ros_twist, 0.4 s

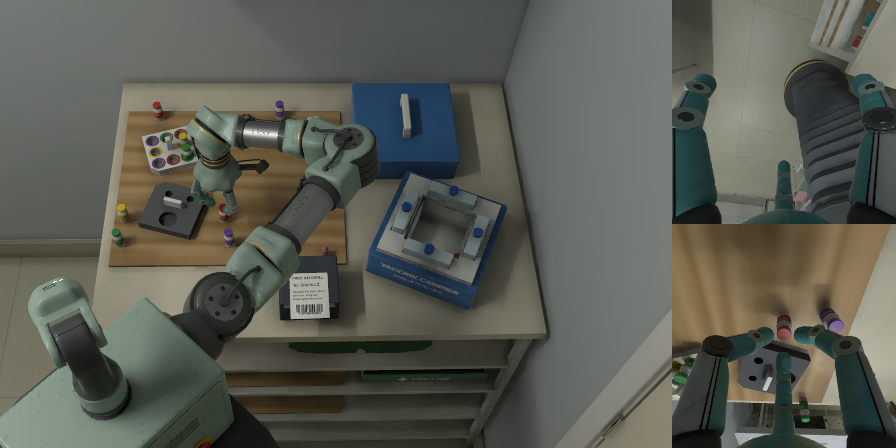R 348 -479 913, 0 0 -100, -29 96 0, 27, tips 0 -21 147, 19 10 147, -18 10 147. L 449 56 1085, 0 0 -100, 0 -100 0, 142, tips 0 82 147, 71 -41 147, -71 -41 147. Base. Camera -449 110 2362, 34 -42 -84, -74 -67 4

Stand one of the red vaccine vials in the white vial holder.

right_twist: {linear: {x: 0.000, y: -0.001, z: -0.033}, angular: {x: 0.00, y: 0.00, z: 0.01}}
right_gripper: {position: 0.029}
right_thumb: {thumb_x: 0.000, thumb_y: 0.000, thumb_z: 0.000}
right_index: {index_x: 0.000, index_y: 0.000, index_z: 0.000}
right_middle: {middle_x: 0.000, middle_y: 0.000, middle_z: 0.000}
left_twist: {linear: {x: 0.000, y: 0.000, z: 0.000}, angular: {x: 0.00, y: 0.00, z: 0.00}}
left_gripper: {position: 0.142}
left_thumb: {thumb_x: 0.000, thumb_y: 0.000, thumb_z: 0.000}
left_index: {index_x: 0.000, index_y: 0.000, index_z: 0.000}
left_middle: {middle_x: 0.000, middle_y: 0.000, middle_z: 0.000}
cmd_vel: {linear: {x: 0.000, y: 0.000}, angular: {z: 0.000}}
